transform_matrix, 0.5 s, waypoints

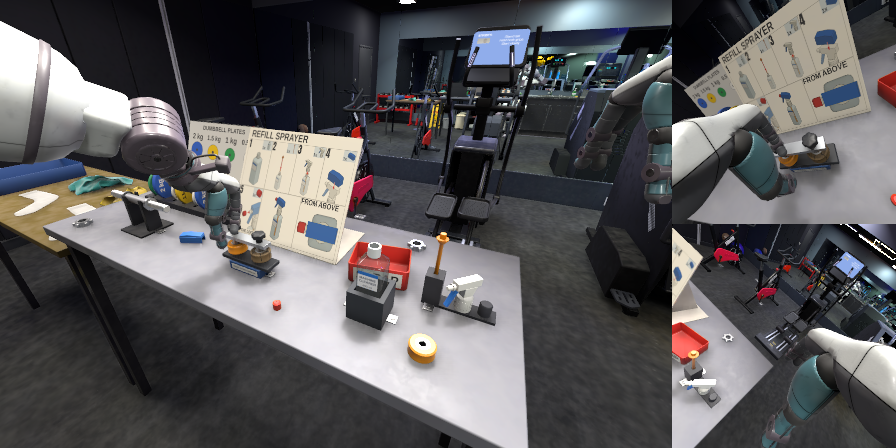R 721 -303 1145, 0 0 -100, 100 -1 0, 119, tips 21 -14 152, 30 130 154, 6 130 155. L 760 340 964, 0 0 -100, -100 -7 0, 20, tips 21 -28 153, 23 -82 154, 9 -54 93. Base. Head 10 27. Camera 264 15 1267, 87 16 -46, 18 -98 0
right matrix: 0.009 1.000 0.002 0.721 1.000 -0.009 0.002 -0.303 0.002 0.002 -1.000 1.145; gripper: 0.119; thumb: 0.021 -0.014 0.152; index: 0.030 0.130 0.154; middle: 0.006 0.130 0.155
left matrix: 0.075 -0.997 0.003 0.760 -0.997 -0.075 0.003 0.340 -0.002 -0.004 -1.000 0.964; gripper: 0.020; thumb: 0.021 -0.028 0.153; index: 0.023 -0.082 0.154; middle: 0.009 -0.054 0.093
base: 0.000 0.000 0.000
head: 0.178 0.479

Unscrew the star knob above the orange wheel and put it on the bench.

right matrix: 0.008 1.000 0.001 0.721 1.000 -0.008 0.002 -0.302 0.002 0.001 -1.000 1.145
left matrix: 0.069 -0.998 0.001 0.789 -0.998 -0.069 0.000 0.346 0.000 -0.001 -1.000 0.965; gripper: 0.025; thumb: 0.021 -0.027 0.153; index: 0.020 -0.092 0.155; middle: 0.009 -0.054 0.092
base: 0.000 0.000 -0.001
